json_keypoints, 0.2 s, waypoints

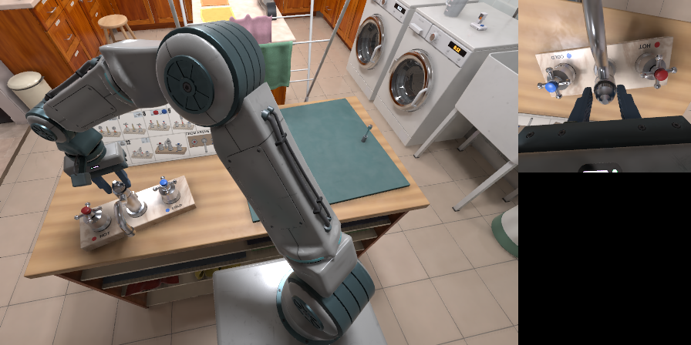R 398 429 164, 1 0 -100, -23 97 0, 36. Base. Camera -4 136 681, 58 -11 -80, -19 -98 0
{"arm": {"points": [397.6, 428.4, 284.0, 404.8, 401.4, 164.0, 392.2, 456.0, 164.1]}, "base": [0.0, 0.0, 0.000]}

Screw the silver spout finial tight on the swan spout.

{"arm": {"points": [397.9, 428.3, 283.9, 403.3, 419.9, 163.9, 394.0, 437.6, 163.9]}, "base": [0.0, 0.1, 0.000]}
